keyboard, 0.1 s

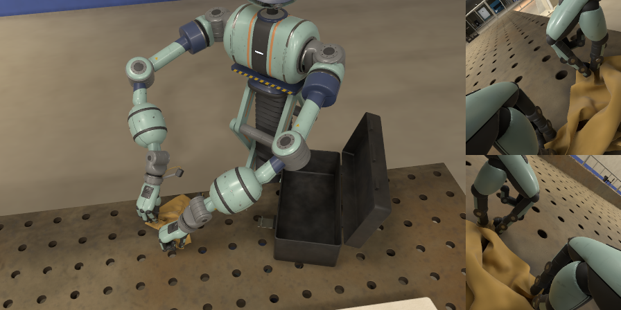R -317 1196 896, -1 100 -3, -41 -3 -91, 0, tips 15 36 125, 24 49 125, 6 48 126, -10 40 66. L -238 1197 787, 0 100 1, 100 0 9, 9, tips 15 -25 124, 25 -51 126, 6 -46 125, -10 -40 66. Camera 1212, -3 71 71, 100 4 0

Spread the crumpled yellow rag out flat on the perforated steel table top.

R> thumb 1 7 -3 index -2 -4 -2 middle 0 -4 -3 ring 0 0 -1 L> x9 thumb 1 -12 -4 index -2 4 -2 middle -1 5 -3 ring 0 0 -2
